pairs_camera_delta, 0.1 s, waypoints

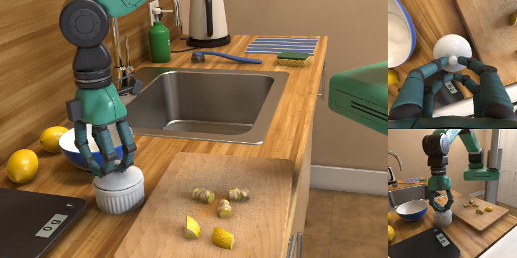R -150 64 796, 6 91 42, 72 25 -64, 17, tips 18 -15 146, 18 17 146, -18 8 143, -18 -5 143. Camera 459, -6 -91 -41

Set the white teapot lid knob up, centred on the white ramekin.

position x=+0 y=-7 z=-3 rotation rx=-0.4 ry=+0.1 rz=-0.3 grip=+4 thumb thumb_x=+0 thumb_y=-3 thumb_z=+0 index index_x=+0 index_y=+3 index_z=+0 middle middle_x=+0 middle_y=+3 middle_z=+0 ring ring_x=+0 ring_y=-3 ring_z=+0
